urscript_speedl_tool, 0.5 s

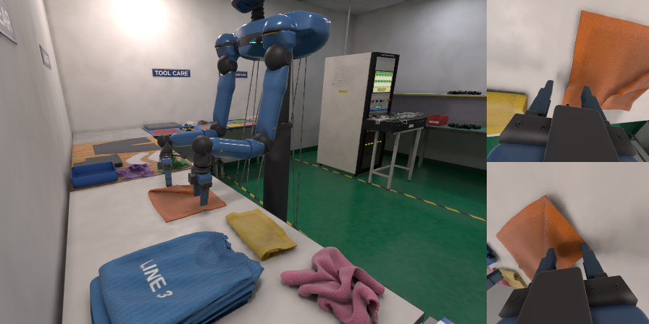R -378 467 1159, 14 88 -45, -26 47 84, 50. L -172 418 889, -11 98 18, -51 -21 83, 56. Base. Camera 1278, 0 29 96, 100 1 0

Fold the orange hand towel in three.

speedl(in_tool([0.009, 0.043, -0.022, 0.00, 0.00, 0.00]), a=5) # right
rq_move(118) # right
speedl(in_tool([0.000, 0.000, 0.000, 0.00, 0.00, 0.00]), a=5) # left
rq_move(102) # left
set_base([0.000, 0.000, 0.000])
